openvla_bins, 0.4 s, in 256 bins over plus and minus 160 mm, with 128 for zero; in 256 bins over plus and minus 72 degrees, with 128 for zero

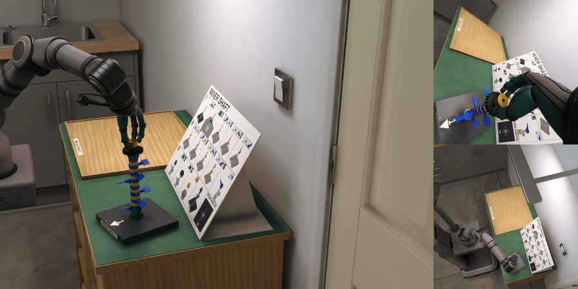R -205 -9 1416, 0 93 38, 38 -35 86, 32, tips 13 17 104, 20 62 105, 5 61 105. Base. Camera 760, 0 -93 -38

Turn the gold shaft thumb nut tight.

128 128 128 128 133 130 66 127 132 129 128 122 129 128 122 128 128 128 128
